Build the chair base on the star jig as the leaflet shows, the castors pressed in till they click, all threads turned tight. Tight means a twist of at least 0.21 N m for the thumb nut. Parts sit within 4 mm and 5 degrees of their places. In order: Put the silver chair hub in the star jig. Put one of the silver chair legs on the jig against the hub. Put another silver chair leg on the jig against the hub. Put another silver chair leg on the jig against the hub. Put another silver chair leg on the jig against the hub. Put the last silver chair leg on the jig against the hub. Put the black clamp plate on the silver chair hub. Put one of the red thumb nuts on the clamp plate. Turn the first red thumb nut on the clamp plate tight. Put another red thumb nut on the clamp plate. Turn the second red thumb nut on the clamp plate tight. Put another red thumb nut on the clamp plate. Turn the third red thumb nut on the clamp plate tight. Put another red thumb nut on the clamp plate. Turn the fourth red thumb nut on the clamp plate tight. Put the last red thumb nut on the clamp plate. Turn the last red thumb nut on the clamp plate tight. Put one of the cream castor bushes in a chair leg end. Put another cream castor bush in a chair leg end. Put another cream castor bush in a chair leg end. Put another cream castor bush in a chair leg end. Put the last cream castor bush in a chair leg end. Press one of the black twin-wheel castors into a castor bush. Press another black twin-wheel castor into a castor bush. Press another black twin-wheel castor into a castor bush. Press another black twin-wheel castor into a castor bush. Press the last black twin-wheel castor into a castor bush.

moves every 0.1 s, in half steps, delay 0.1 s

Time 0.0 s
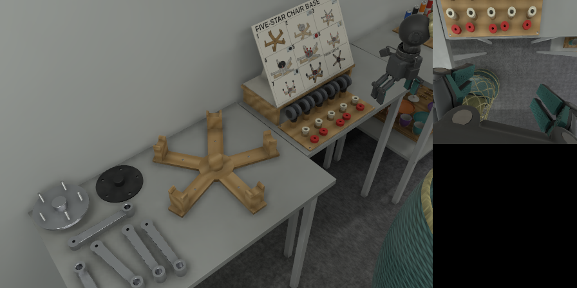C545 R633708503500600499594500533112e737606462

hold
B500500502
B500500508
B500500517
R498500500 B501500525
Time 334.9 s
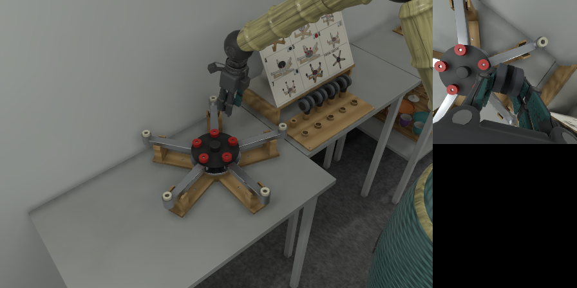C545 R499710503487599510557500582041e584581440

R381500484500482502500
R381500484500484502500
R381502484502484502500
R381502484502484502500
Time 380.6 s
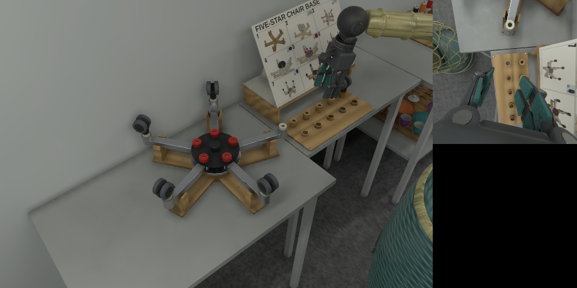C545 R583706515482598496478500598053e711673517

R568500593500564498500e525596489
R569498597500566498500
R573500601500570496500
R571500597502568496500
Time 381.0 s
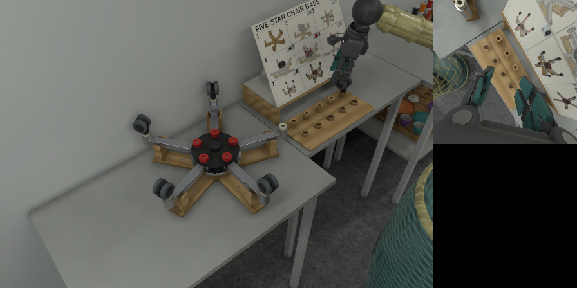C545 R598706536482598503526501597053e717696515

R564508588502560496500e514534488
R555516579502554498500e511522489
R545534566502546498500e514526488
R533554548502534498500
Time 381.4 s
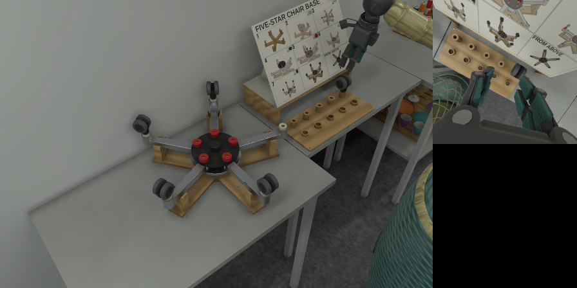C545 R612708556486599511567501574053e720705511

R519566528502520498500e516524484
R507566513502510498500e522506482
R500556502e522494484
R498542496
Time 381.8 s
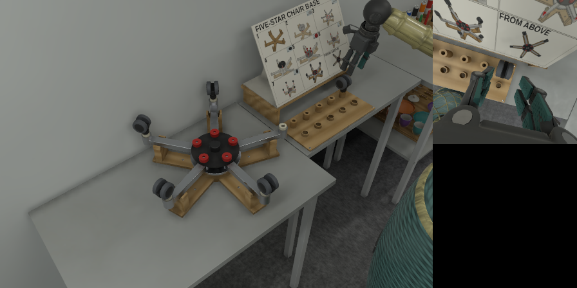C545 R618722564489599513579500561053e724710508

R496522496
hold
hold
hold
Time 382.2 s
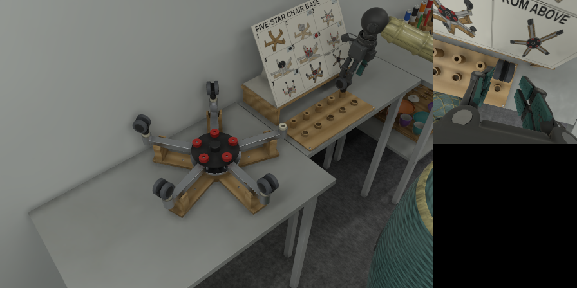C545 R618728564490599514579500561053e726710507

hold
hold
hold
R498500498
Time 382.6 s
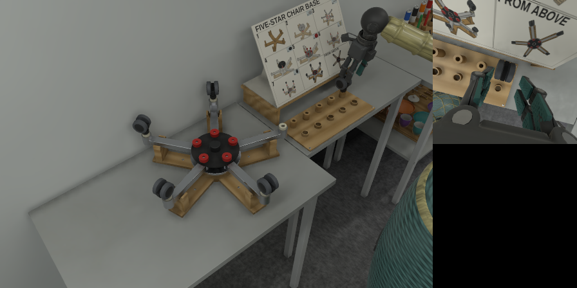C545 R618728564490598514579500561053e726710507

hold
hold
hold
R495520505
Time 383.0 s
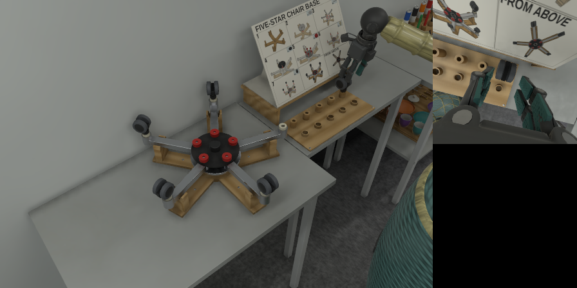C545 R617727563490598514579500561053e726710507

R489540511
R491548509
R498546502
R500542498
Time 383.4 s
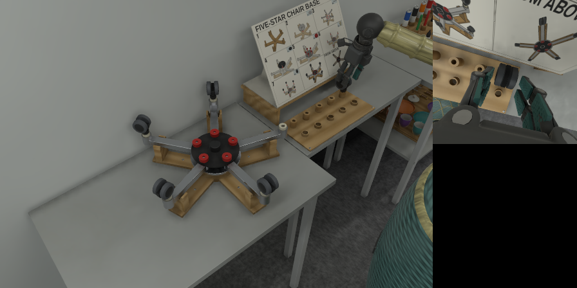C545 R616735565490599514579500561053e726710507

R498536496500500500500
R496518496
hold
R498496496
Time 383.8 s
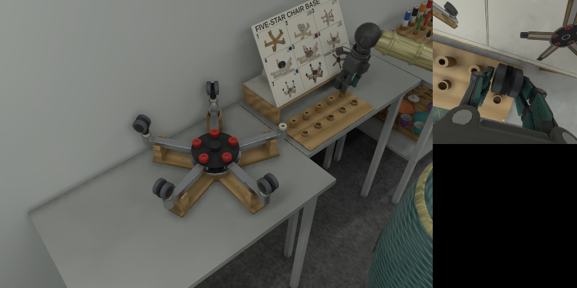C545 R616742565490599513579500561053e727711506

R498498496500500500478
hold
R498498498
hold
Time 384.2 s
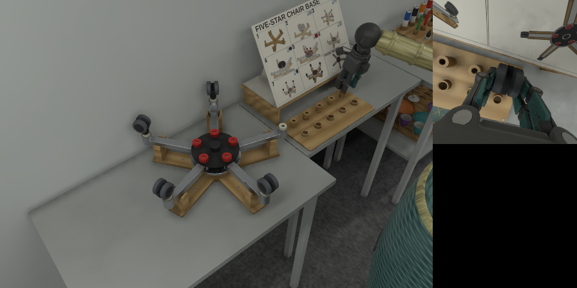C545 R616742565490599513579500561041e727711506

hold
hold
hold
hold
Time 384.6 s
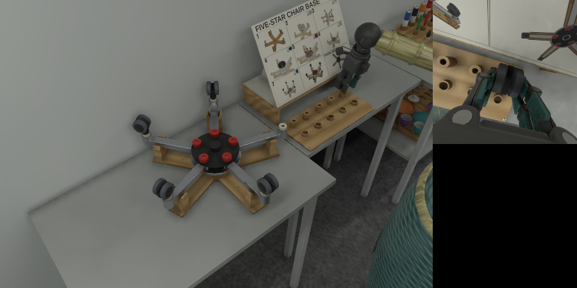C545 R616742565490599513579500561041e727711506

hold
R502500502
hold
R502500500
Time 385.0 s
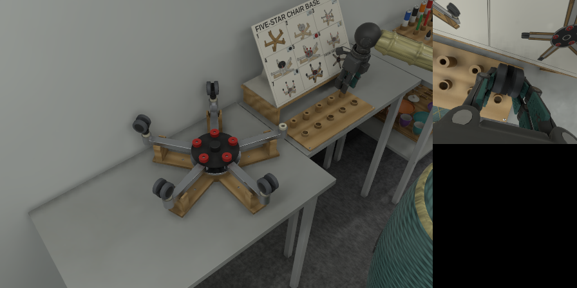C545 R616742565490599513579500561041e727711505

hold
hold
R500476500
R500450500
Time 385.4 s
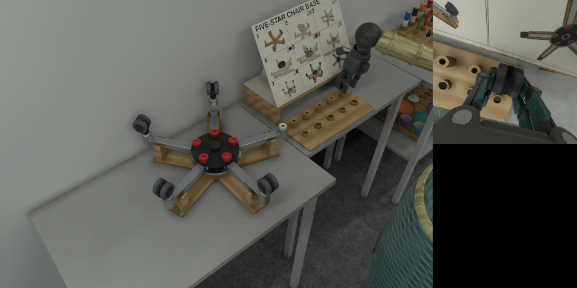C545 R616742565489599513579500561041e727712505

R500422498
R496406496502504498500
R480396482502512498500
R462394463500524500500
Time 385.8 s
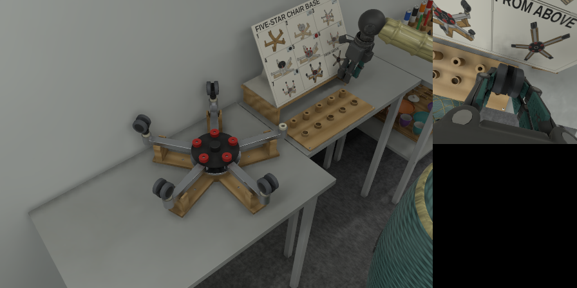C545 R616725565490599514581500559041e724705509

R437420440500544500500
R417450420500558500500
R406476410500564498500
R404490406500568500500
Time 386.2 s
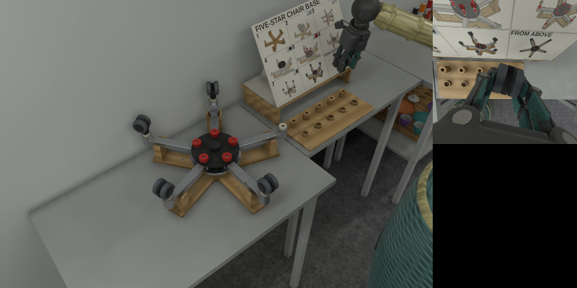C545 R602711552496598517596500527041e713685517

R404498406500568502500
R406498408498568502500
R408498413498568502500
R409502415498568502500
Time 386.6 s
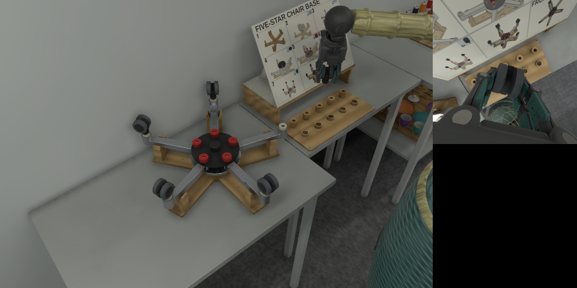C545 R584710535504598518598499482041e700668522

R413504417498568502500
R415504421498568504500
R414504423498568504500
R415502421498566502500e390434495
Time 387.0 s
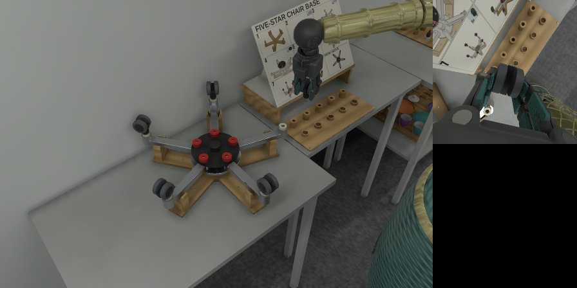C545 R565710516512598514576500435041e677646524

R439498440500546502500e424462495
R468498466500524502500e462482498
R484498482498514504500
R484502484498514502500
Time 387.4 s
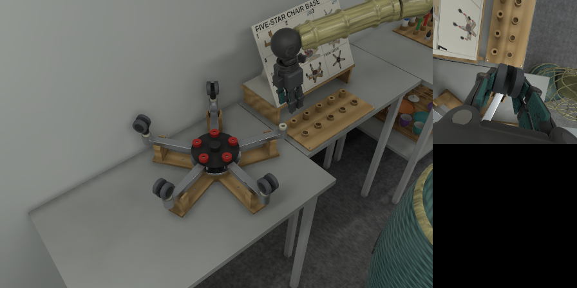C545 R552710503516598509549500413041e659636523

R480500482500514500500e475476489
R477500477500512500500e466432466
R480500480500512500500e459388439
R484508484500512500500e458388433
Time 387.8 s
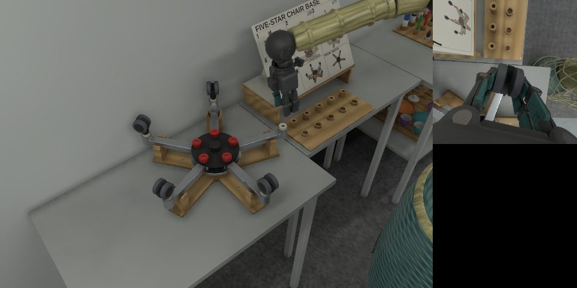C545 R547711499516598506539499408041e650621516

R488516486500510500500e460416443
R493514493500506500500e474452465
hold
hold
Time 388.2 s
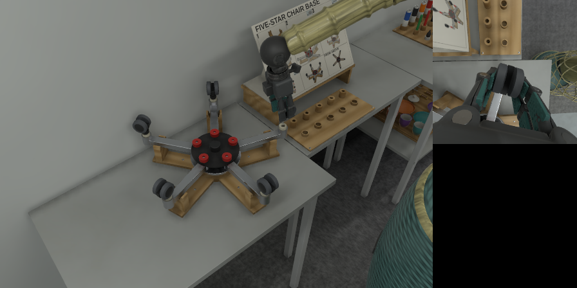C545 R545714497517598505533499406041e645610508

hold
hold
hold
hold
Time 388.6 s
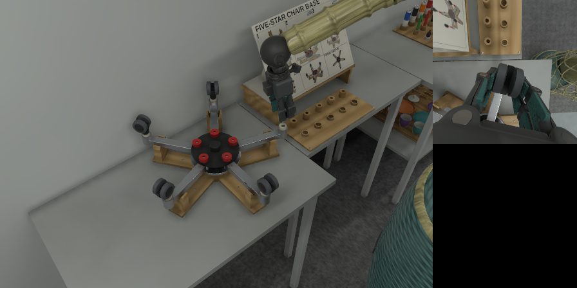C545 R545714497517598505533499406041e645609508

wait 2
R500502498
R500504498500502500500
R500508498
R500512498e495494495
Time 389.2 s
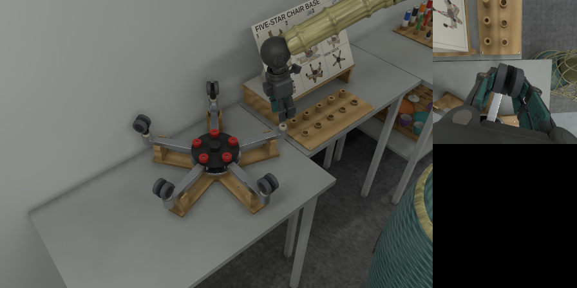C545 R545715497517598505533499406041e645610508

R500518498e491492493
R498522498e489494495
R498524500e488496497
R500522500e490496499
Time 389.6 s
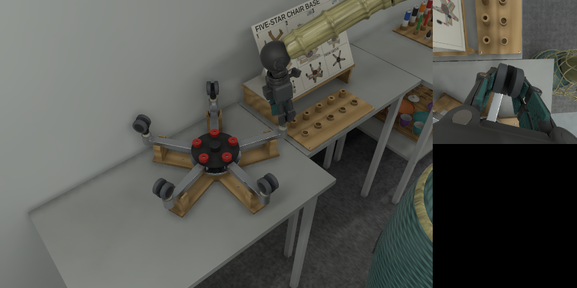C545 R545719497517598505532499405041e642608507

R500512498
hold
hold
R498508500
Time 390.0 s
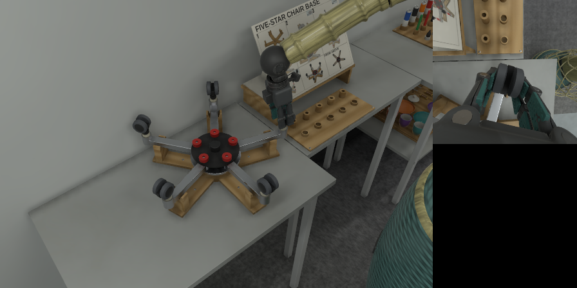C545 R545722497517598505532499405041e641608506

R498518500e492498497
R498522500e489496495
R498530500500500502500e488500499
R498530500
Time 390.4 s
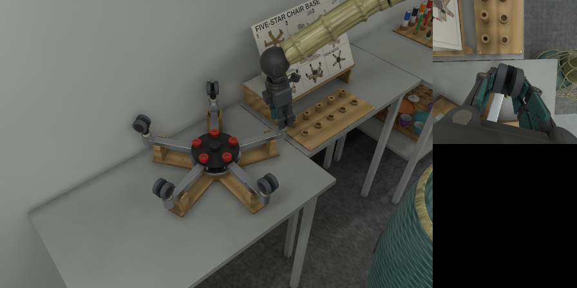C545 R545723497517598505532500405041e639607505

hold
hold
R498512500
R498496500
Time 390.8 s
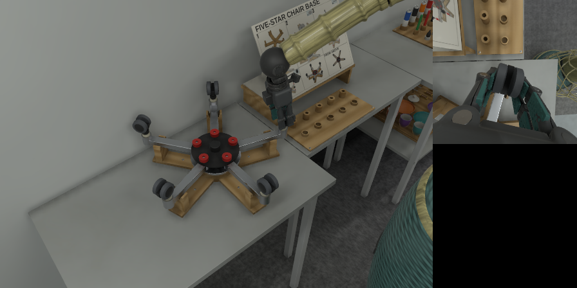C545 R545723497518598506532500405041e639606504

R498494500
hold
R496492498
hold
R498492498498500502510
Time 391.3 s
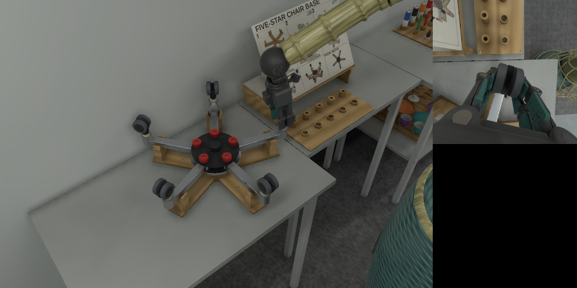C545 R545723497518598506532500405041e639605504

R498492498498500502509
hold
hold
hold
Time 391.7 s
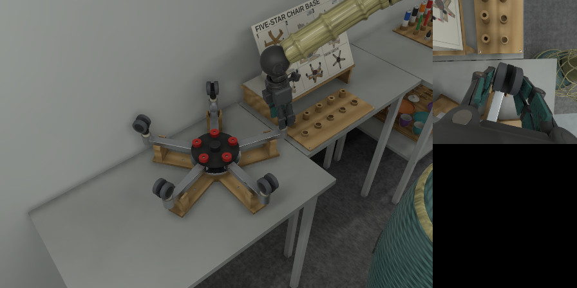C545 R545721497517598505532499405050e640605504

R500502500
hold
hold
R500476500e512496497
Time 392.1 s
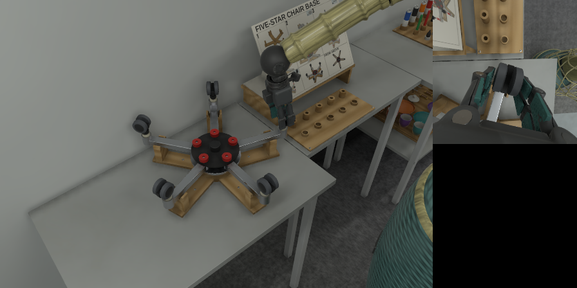C545 R545722497517598505532499405050e640606504

R500450498e521490492
R500434498e526484487
R500428496500500502540e530482483
R510414483499500506540e550480482
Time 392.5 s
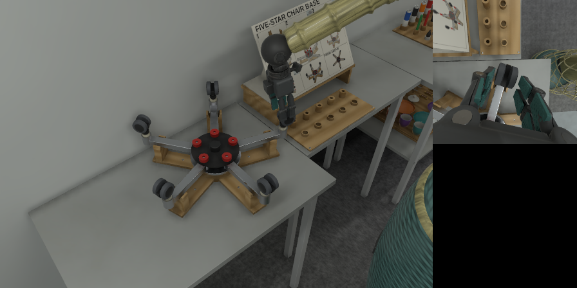C545 R545711497516599505532499405050e644604503

R522404470497500510540e573484482
R531414457494500515540e584494488
R534434452494500517522e589506494
R529456461494500515500
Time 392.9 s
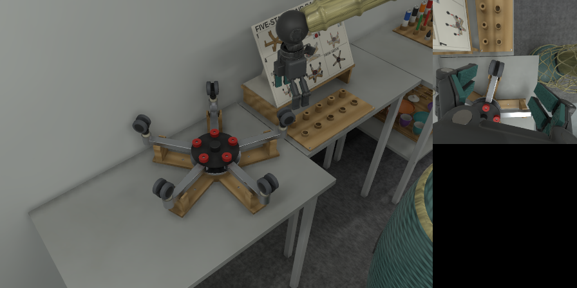C545 R551690488505600502533500405112e664601499

R519474472495500509500
R508488485
R501496494
R498498498500500500500
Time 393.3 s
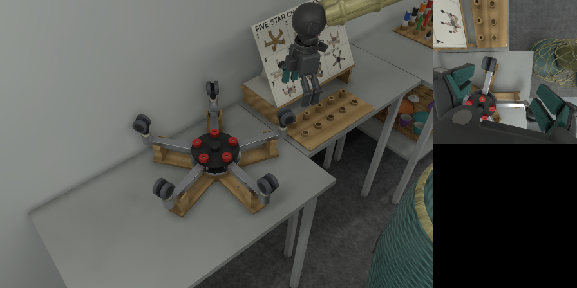C545 R553687485500600500533500405112e670602499

R500500500
hold
hold
hold
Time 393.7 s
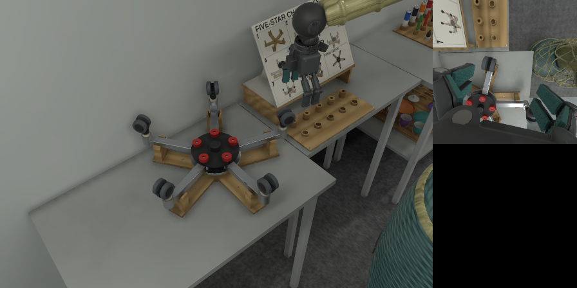C545 R554687485500600500533500405112e670602498

hold
hold
hold
hold
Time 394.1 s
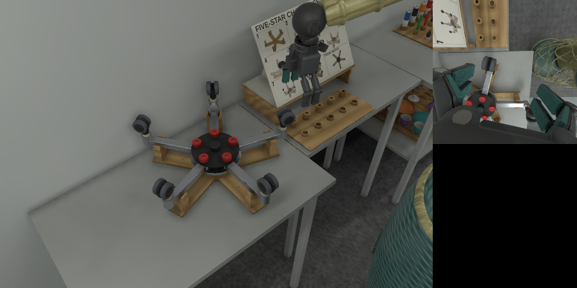C545 R554687485500600500533500405112e670602498

hold
hold
hold
hold
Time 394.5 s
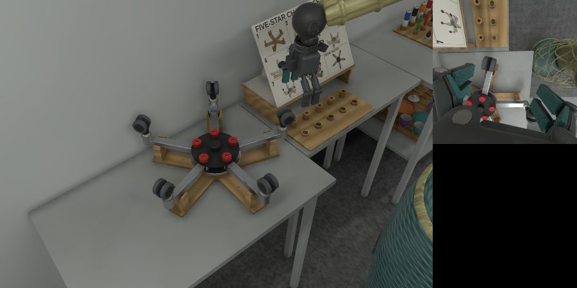C545 R554687485500600500533500405112e670602498

done
